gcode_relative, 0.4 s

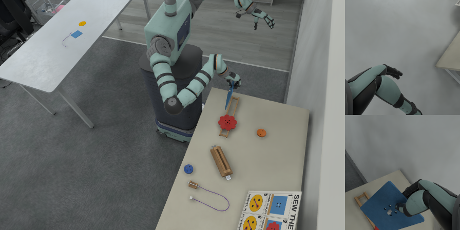R 442 -184 226, 0 0 -100, 98 19 0, 0, tips 13 34 103, 17 46 104, 3 46 103. L 499 238 300, 41 -9 -91, -89 19 -42, 81, tips 13 10 103, 18 -89 104, 3 -90 105. Base. Camera 549 -959 1149, -31 45 -84, 91 40 -12

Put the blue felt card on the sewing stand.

T1 G91 G1 X7.2 Y-51.5 Z1.2 A-0.5 B-1.9 C6.9 S0.0
T2 G91 G1 X0.2 Y0.7 Z-0.2
